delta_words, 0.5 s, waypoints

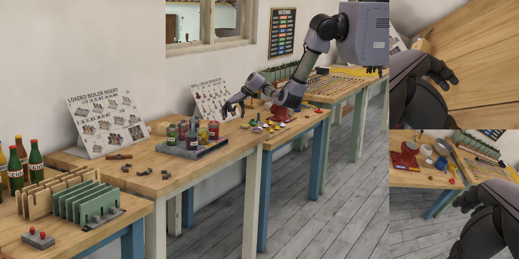R 1008 392 2553, -1 100 6, -19 -6 98, 96, tips 15 -12 123, 26 105 124, 5 106 125, -16 106 122, -40 102 103. L 220 605 2392, 0 100 0, 98 0 -19, 71, tips 15 -4 124, 24 -90 126, 5 -90 125, -11 -40 66, -27 -37 59. Base. Camera 709, 0 28 96, 100 -2 0

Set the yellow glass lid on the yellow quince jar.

R right 0 tipaway 0t500500500 L right 77 down 56 away 128 cw 23 close 1t500501500i500500500m500500500r500500500l500500500 B500500500
